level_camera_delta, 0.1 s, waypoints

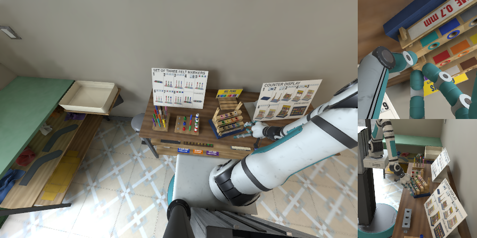R 461 734 374, -16 80 58, -25 -60 76, 12, tips 0 -14 147, 109 -35 133, 8 11 146, -9 11 147, -113 -36 129. Base. Camera 844, 0 86 51, 100 0 0

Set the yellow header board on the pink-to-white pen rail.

R499500500499500500501t500499500i504499496m502501500r499501500l500500500 B500483500
